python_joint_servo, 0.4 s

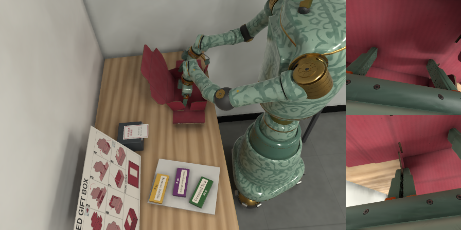R joints 24 29 -30 108 44 -93 61, 524 -224 72, 58 1 -82, -5 100 -2, 4. L joints 63 -6 -82 58 72 -93 97, 505 -65 17, 22 1 -98, -4 100 0, 100. Torso joints 358. Base. Camera 413 914 1099, 10 -62 -78, -99 -6 -8
right.servo_j([0.425, 0.512, -0.532, 1.888, 0.761, -1.627, 1.059])
right.gripper.move(0.004)
left.servo_j([1.102, -0.112, -1.432, 1.012, 1.261, -1.617, 1.687])
left.gripper.move(0.100)
torso.move(0.358)
base.move(0.000, 0.000, 0.000)

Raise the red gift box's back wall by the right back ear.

right.servo_j([0.358, 0.531, -0.549, 1.899, 0.734, -1.575, 1.047])
right.gripper.move(0.005)
left.servo_j([1.095, -0.120, -1.436, 0.982, 1.249, -1.595, 1.680])
torso.move(0.357)
